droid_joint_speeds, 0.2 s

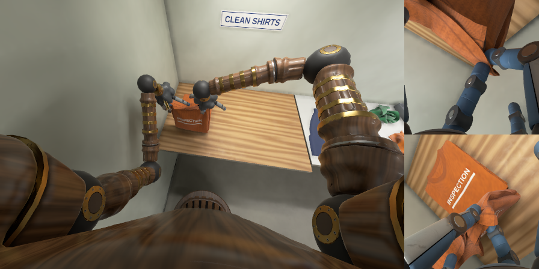R joints 17 91 -112 108 51 -76 -61, 714 25 1119, 54 -7 -84, -80 28 -53, 4, tips 0 8 175, 115 0 177, 0 32 176, -116 0 177. L joints 15 17 -10 117 13 -101 -17, 730 256 1119, 53 -14 -84, -79 29 -55, 0, tips 0 38 178, 115 0 177, 1 22 166, -116 0 177. Torso joints 543. Base. Head 5 60. Camera 109 6 1770, 49 4 -87, 9 -100 0

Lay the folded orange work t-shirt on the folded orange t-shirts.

[0.01, 0.02, 0.01, 0.07, -0.01, -0.04, 0.05, 1.00, 0.000, 0.000, 0.000, 0.000, 0.000, 0.000, 0.000, 0.000, 0.000, 0.000, 0.000, 0.000, 0.01, -0.03, 0.00, 0.07, 0.00, -0.03, 0.00, 1.00, 0.000, 0.000, 0.000, 0.000, 0.000, 0.000, 0.000, 0.000, 0.000, 0.000, 0.000, 0.000, 0.000, 0.098, -0.004, 0.00, 0.00, 0.00]
